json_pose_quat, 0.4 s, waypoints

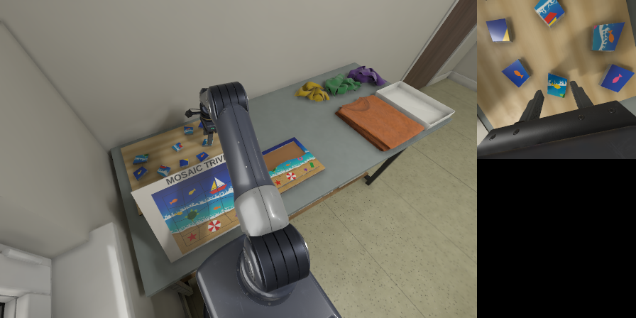R 683 -86 853, 2 15 -99, 99 -10 0, 55. Base. Head -29 53. Camera 7 117 1590, 53 -29 -80, -48 -88 0
{"arm": {"position": [0.683, -0.086, 0.853], "rotation": [0.051, -0.740, -0.669, -0.059], "gripper": 0.055}, "base": [0.000, 0.000, 0.000], "head": [-0.504, 0.921]}

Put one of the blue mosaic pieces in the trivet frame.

{"arm": {"position": [0.685, -0.085, 0.855], "rotation": [0.028, -0.441, -0.897, -0.011]}, "base": [0.000, 0.001, 0.000]}
